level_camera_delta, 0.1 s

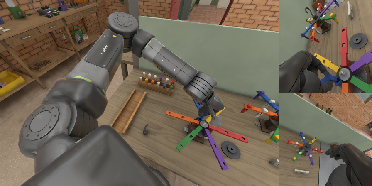R 494 78 11, 0 100 0, 71 0 71, 96, tips 15 -12 123, 21 106 124, 4 106 125, -13 107 122, -28 104 102. L 279 445 261, -2 99 13, -99 0 -10, 3, tips 15 -34 124, 17 -59 125, 7 -45 63, -11 -43 56, -22 -42 51. Base. Head 45 48. Camera 588, -1 75 66, 100 2 0

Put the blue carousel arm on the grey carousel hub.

R499500501 L499507500500499500497t503482494i502517493m500501500r500501500l501501501 B500500500 E499500
